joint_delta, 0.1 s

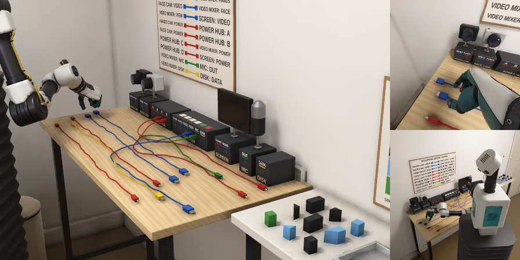R joints -12 18 113 -7 -60 77, 426 -338 56, 41 28 -87, 56 -83 0, 19, tips 15 23 125, 15 70 126, 7 44 74, -10 40 66, -22 39 60. Torso joints 415. Base. Camera -1548 -973 600, 95 10 -31, 9 -100 -3

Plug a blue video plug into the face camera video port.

R528464451487527476499t500500500i500500500m500500500r500500500l500500500 B500500500
